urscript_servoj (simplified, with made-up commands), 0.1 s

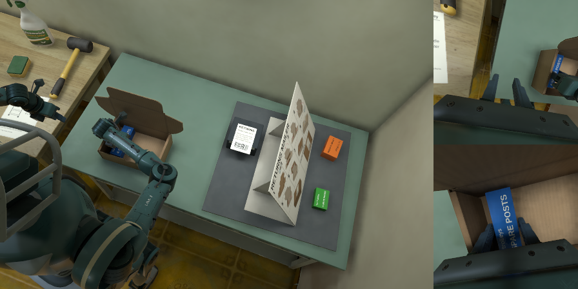R joints 63 -7 -90 75 49 -82 72, 426 135 37, 25 5 -97, 22 -98 0, 52. L joints 63 94 -75 132 79 -65 53, 344 346 157, 25 -11 -96, 19 -97 16, 31. Torso joints 436. Base. Camera 82 -461 1262, 40 18 -90, 51 -86 5
right: servoj([1.1041, -0.1244, -1.5741, 1.3174, 0.8623, -1.4322, 1.2613])
right: rq_move(134)
left: servoj([1.1063, 1.6393, -1.3023, 2.3079, 1.3869, -1.1425, 0.9203])
left: rq_move(184)
set_torso([0.436])
set_base([0.000, 0.000, 0.0000])

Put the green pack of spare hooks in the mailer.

right: servoj([1.1279, -0.1197, -1.5496, 1.3499, 0.8795, -1.4707, 1.2656])
